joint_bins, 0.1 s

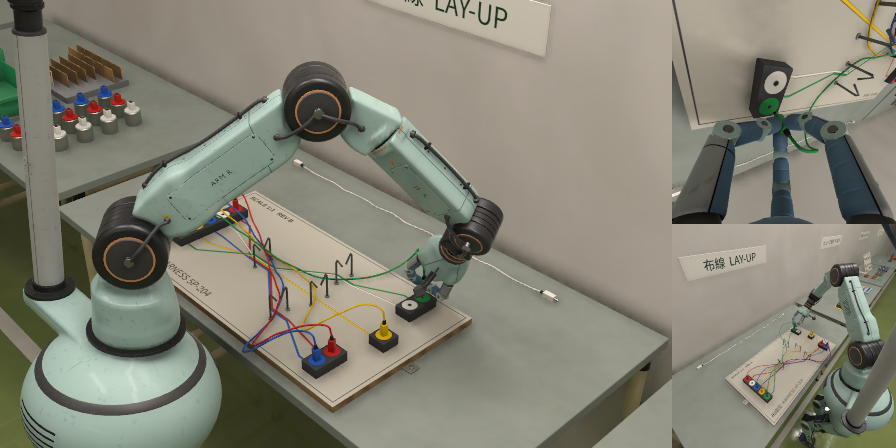R joints 39 42 90 42 65 -139, 463 -206 67, 17 57 -80, 23 77 59, 7, tips 0 -12 143, 11 3 145, -12 1 145. Torso joints 291. Base. Camera -597 -1103 1044, 58 62 -52, 73 -68 -1

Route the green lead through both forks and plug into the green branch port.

127 128 128 126 126 130 0 128 128 128 128 128 128 128 128 128 128 128 128 128
